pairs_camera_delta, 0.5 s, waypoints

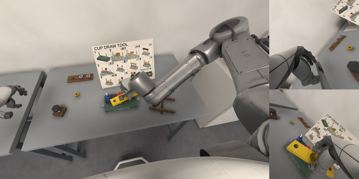R -42 31 655, 0 61 80, -49 -69 53, 33, tips 15 26 134, 26 76 136, 7 76 135, -11 47 60. L -585 51 599, -24 33 91, 6 94 -33, 44, tips 14 -21 134, 25 -80 135, 7 -81 135, -11 -44 71. Base. Camera 1554, 0 -60 -80

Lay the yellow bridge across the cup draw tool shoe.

R: position x=-54 y=-41 z=+18 rotation rx=+0.6 ry=+10.5 rz=+14.2 grip=-14 thumb thumb_x=+1 thumb_y=+43 thumb_z=-19 index index_x=-3 index_y=-24 index_z=-8 middle middle_x=-1 middle_y=-21 middle_z=-9 ring ring_x=+0 ring_y=+0 ring_z=+0 | L: position x=+1 y=+0 z=+0 rotation rx=+0.0 ry=+0.1 rz=+0.1 grip=+1 thumb thumb_x=+0 thumb_y=+0 thumb_z=+0 index index_x=+1 index_y=+0 index_z=+1 ring ring_x=+0 ring_y=+0 ring_z=-1 | base forward=+0 left=+0 turn_left=+0.0
